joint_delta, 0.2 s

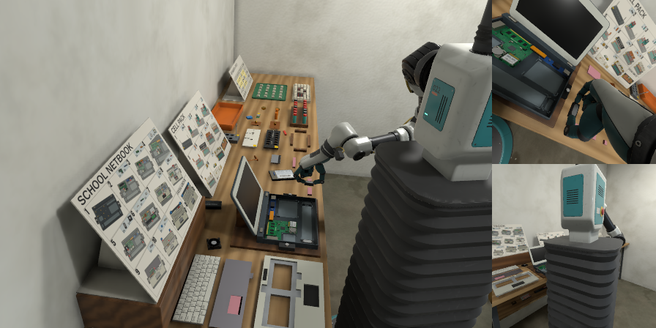R joints -39 25 129 -1 -60 38, 248 -318 71, -5 1 -100, 96 -28 -5, 18, tips 17 24 107, 17 68 108, 7 45 63, -10 42 56, -22 41 51. Torso joints 450. Base. Camera 654 789 810, -13 -86 -50, -99 13 3

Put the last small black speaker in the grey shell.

R498502500501502502485t501511497i502489496m500500500r500500500l501500500 B506524500
